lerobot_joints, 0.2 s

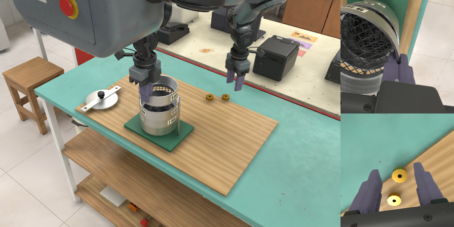R joints 75 4 -126 47 -51 12 -8, 565 -117 80, 0 0 -100, -49 -87 -1, 50. L joints 84 -8 -122 125 -68 -22 131, 168 2 192, 0 1 -100, -100 -1 0, 4. Torso joints 647. Base. Camera -421 -533 791, 61 46 -64, 61 -80 1
{"right_j1.pos": 74.5, "right_j2.pos": 3.7, "right_j3.pos": -126.3, "right_j4.pos": 46.6, "right_j5.pos": -51.3, "right_j6.pos": 12.1, "right_j7.pos": -8.3, "right_grip.pos": 53, "left_j1.pos": 83.7, "left_j2.pos": -8.0, "left_j3.pos": -121.8, "left_j4.pos": 124.8, "left_j5.pos": -67.6, "left_j6.pos": -22.2, "left_j7.pos": 130.6, "left_grip.pos": 4, "t1.pos": 646.7, "forward.pos": 0.0, "left.pos": 0.0, "turn_left.pos": 0.0}

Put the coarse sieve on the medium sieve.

{"right_j1.pos": 74.5, "right_j2.pos": 3.6, "right_j3.pos": -126.3, "right_j4.pos": 46.5, "right_j5.pos": -51.3, "right_j6.pos": 12.1, "right_j7.pos": -8.4, "right_grip.pos": 53, "left_j1.pos": 81.5, "left_j2.pos": -8.1, "left_j3.pos": -124.1, "left_j4.pos": 122.4, "left_j5.pos": -66.1, "left_j6.pos": -24.4, "left_j7.pos": 128.6, "left_grip.pos": 0, "t1.pos": 646.8, "forward.pos": 0.0, "left.pos": 0.0, "turn_left.pos": 0.0}
